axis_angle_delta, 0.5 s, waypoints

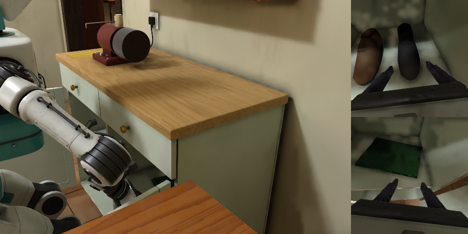R 405 -312 473, 66 -11 -74, -17 -98 0, 80. L 484 198 434, 74 0 -67, -1 -100 0, 116. Camera -40 -1062 1226, 52 75 -41, 82 -57 1

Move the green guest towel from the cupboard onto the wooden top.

right position: 0.0 0.0 0.0
left position: -10.2 -4.9 0.5; rotation: 0.36 0.93 -0.11 7.9
